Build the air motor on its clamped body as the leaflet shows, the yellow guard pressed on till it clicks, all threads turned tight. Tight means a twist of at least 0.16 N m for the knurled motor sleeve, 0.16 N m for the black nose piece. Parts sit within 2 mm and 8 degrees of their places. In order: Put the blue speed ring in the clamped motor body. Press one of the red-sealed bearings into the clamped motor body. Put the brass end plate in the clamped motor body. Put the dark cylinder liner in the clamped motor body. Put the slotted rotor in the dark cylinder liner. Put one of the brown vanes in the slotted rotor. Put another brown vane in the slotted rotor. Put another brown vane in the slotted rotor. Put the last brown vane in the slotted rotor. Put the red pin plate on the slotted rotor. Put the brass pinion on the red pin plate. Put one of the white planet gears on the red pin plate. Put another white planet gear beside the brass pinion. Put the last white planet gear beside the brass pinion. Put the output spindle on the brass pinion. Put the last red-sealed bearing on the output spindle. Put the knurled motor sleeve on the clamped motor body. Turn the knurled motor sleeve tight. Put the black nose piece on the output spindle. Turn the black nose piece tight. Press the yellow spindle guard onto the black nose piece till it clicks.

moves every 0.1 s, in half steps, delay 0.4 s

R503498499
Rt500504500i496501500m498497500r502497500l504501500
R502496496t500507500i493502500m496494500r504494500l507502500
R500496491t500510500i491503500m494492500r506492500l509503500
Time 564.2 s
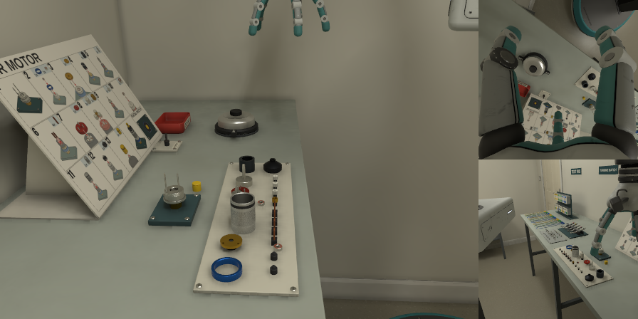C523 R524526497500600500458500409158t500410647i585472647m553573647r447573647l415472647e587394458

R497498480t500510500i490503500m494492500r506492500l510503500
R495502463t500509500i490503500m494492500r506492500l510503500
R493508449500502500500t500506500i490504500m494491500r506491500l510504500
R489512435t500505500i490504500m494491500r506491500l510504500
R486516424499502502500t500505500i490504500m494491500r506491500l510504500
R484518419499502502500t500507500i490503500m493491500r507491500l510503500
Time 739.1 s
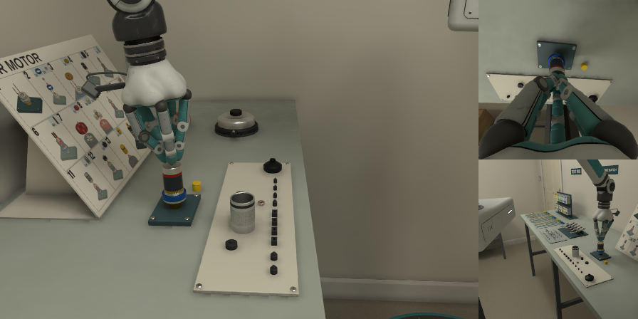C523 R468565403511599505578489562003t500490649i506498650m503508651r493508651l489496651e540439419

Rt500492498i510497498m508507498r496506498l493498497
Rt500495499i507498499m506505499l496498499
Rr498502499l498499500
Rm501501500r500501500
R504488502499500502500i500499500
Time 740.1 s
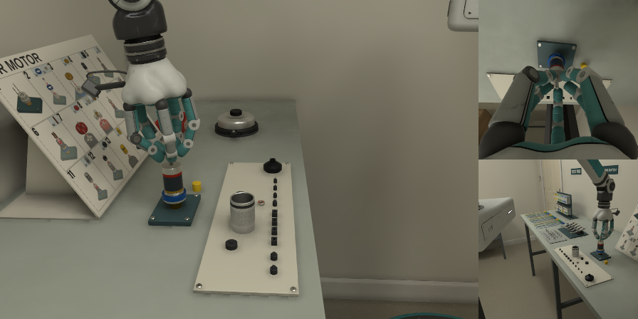C523 R468564403510599504578490562021t500481647i518495647m511515647r489515647l482494647e540439419

R503496499
hold
hold
Rt500497501i505499502m502502501r498503501l496499502
Rt500480506i525492507m512516506r488517506l475492507
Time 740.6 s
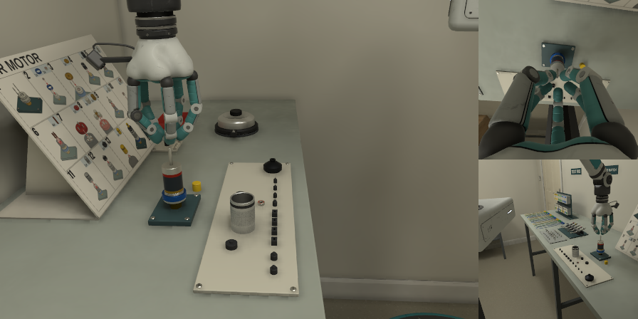C523 R468557403500600500579500562021t500481647i517494647m510515647r489515647l482494647e545429420

Rt500455506i564480502m528537506r473537506l436479502
Rt500442500i583473485m535548501r464550500l420474488
Rt500449493i568478478m532543494r469543494l430477476
Rl461488479
Rt500487496l484495487
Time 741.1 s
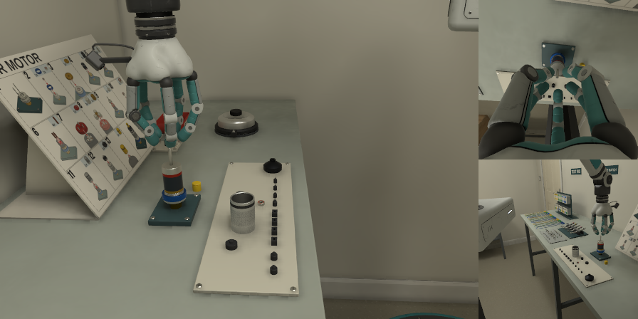C523 R468557402500600501579500562042t500470651i531490652m516523650r483523651l469490652e545429420

Ri508497493l493498494
Rl494498494
hold
Rm500501500
Rt500506500m497497500r502497500l497499497
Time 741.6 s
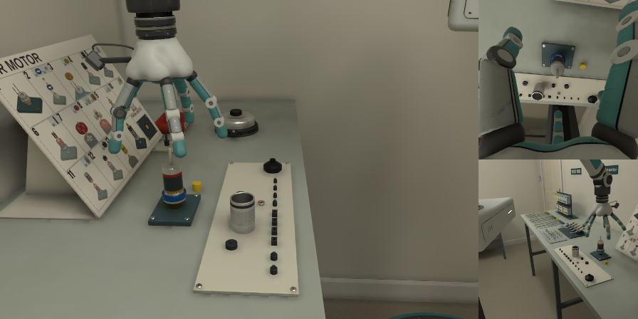C523 R468557402500600501579500562158t500411647i608465633m552571647r448572647l392465634e545429420

R502496501t500509500m495494500r504494500
R504494502t500511500m494492500r506492500
Rt500510500m494492500r506492500
R506496501t500507500m494492500r506492500
R509498500t500506500m494491500r506491500
R512498502500498500500t500505500m493491500r507491500
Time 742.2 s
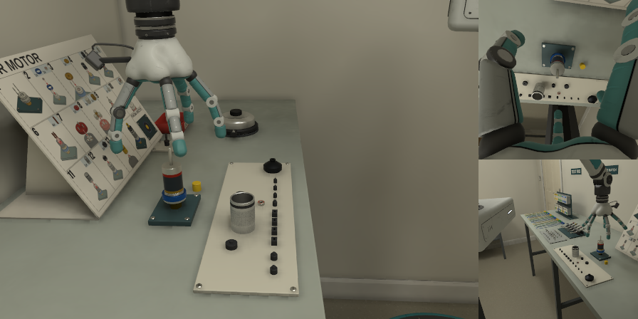C523 R468557402500600501579500562151t500417647i612463629m549568647r450568647l390464632e545429420

R514500503t500505500m493491500r507491500
R515502501500498500500t500506500m493491500r507491500
R517504502500498500500t500507500m493490500r507491500
R519504503500496500500t500508500m493490500r507491500
R520504504t500508500m493490500r507491500
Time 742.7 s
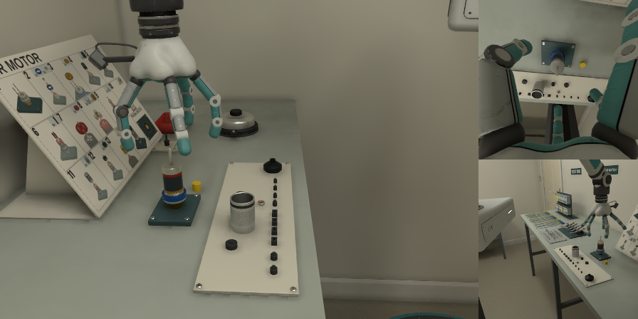C523 R470557403500600501578499562122t500429647i612463629m540555647r460555647l390464632e546428420

R521506502500498500500t500508500m493491500r507490500
R520506501499498502500t500508499m493490495r507490496
R520504501500496500500t500509500m493490492r507490492
R519504503t500510500m494491489r506491489
R519506503500498500500t500510499m494492490r506491489
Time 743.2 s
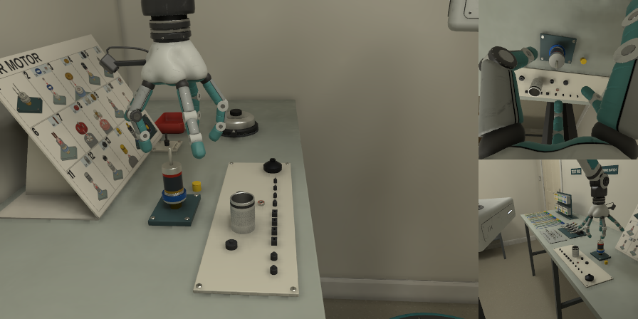C523 R474559403500600501577499564092t500440647i612463629m530541647r470542647l390464632e547426420

R520506501t500511495m494492493r506492493
R520504501498496499500t500511491m494492497r506491497
R521504502t500511488m494492499r506492499
R519506503500498500500t500510491m497496500r503495500
R519506503500498500500t500510495m497496500r503495500
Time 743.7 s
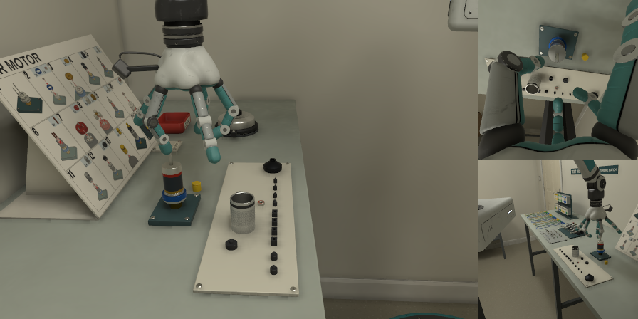C523 R478561403500600501575500566058t500454646i612463629m519526635r481527635l390464632e548425420

R520506501499496502500t500509498m497496500r503496500
R520506501t500507499
R521506502500498500500t500505499
R519506503500498500500t500506500
R520508504500498500500t500503500
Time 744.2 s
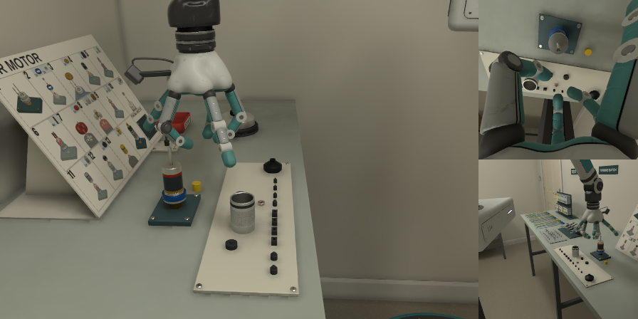C523 R483563404501600500573500568032t500471633i612463629m513518633r487517633l390464632e549424420

R520508501500496500500t500503498i499500501m498497498r502497498l498499498
R520508501t500502500i501500500m500500499r500500499l496499496
R520508501500498500500l497499497
R521508502500498500500m501501501r499501501
R521510502500496500500l497499497
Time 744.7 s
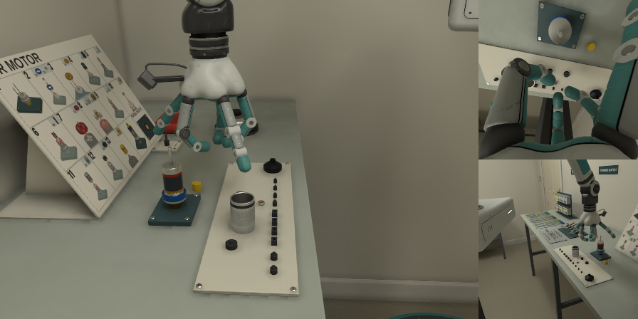C523 R488565404500600500572500570022t500480633i612463629m511515633r489515633l390464632e549422420

R519510503
R519510503500498500500
R520510501500498500500
R520512501500496500500
R520512501
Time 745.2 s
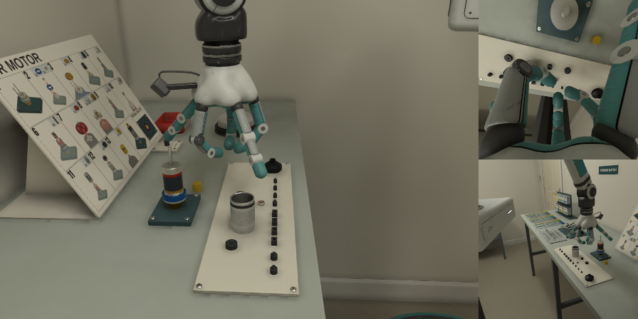C523 R492568404500600500569500572021t500482633i613463629m511515633r489515633l389464631e550422420

R520512504500498500500
R519514503500498500500
R520514501500496500500
R520514501
R519514503
